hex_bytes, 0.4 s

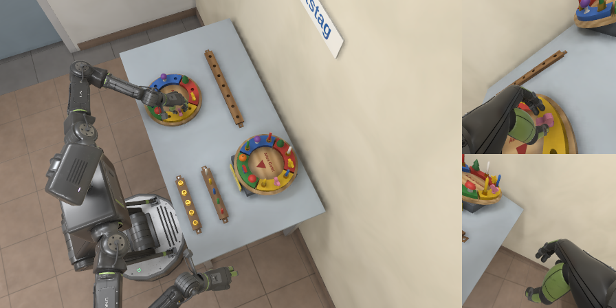R -26 1478 74, 5 100 1, 97 -5 23, 60, tips 15 9 125, 24 84 126, 6 84 125, -10 40 66, -21 39 60. L -237 1631 847, 4 100 0, -88 3 -47, 25, tips 15 -26 125, 24 -66 126, 6 -66 125, -10 -41 58, -22 -40 54. Base. Camera 1712, 1 93 36, 100 -1 0

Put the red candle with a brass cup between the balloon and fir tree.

8008008008008008005EE8008008008008008008008008008008008008008008008DA7FA5AA80080386BBEC8007ED7FF80080080080080080080080083C80880D832800800800
